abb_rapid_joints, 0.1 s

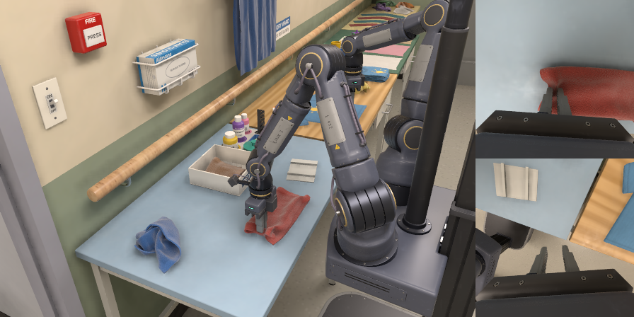R joints -33 -4 -59 108 -23 67 -48, 314 -418 207, -1 0 -100, 51 -86 -1, 29. L joints -48 46 -50 124 30 28 -18, 363 159 25, 0 0 -100, 3 -100 0, 9. Torso joints 450. Base. Camera -128 1002 830, 48 -72 -50, -84 -53 -4
T_ROB_R: MoveAbsJ [-32.9,-4.0,-58.5,107.9,-23.3,67.1,-48.3], vmax, fine, tool0;
T_ROB_R: g_MoveTo 28.9;
T_ROB_L: MoveAbsJ [-48.0,45.9,-49.7,124.3,29.6,28.2,-17.5], vmax, fine, tool0;
T_ROB_L: g_MoveTo 8.5;
Set_torso [449.8];
Set_base [0.0,0.0,0.0];

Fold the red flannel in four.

T_ROB_L: MoveAbsJ [-51.0,44.9,-52.0,124.0,28.5,30.8,-15.3], vmax, fine, tool0;
T_ROB_L: g_MoveTo 6.6;
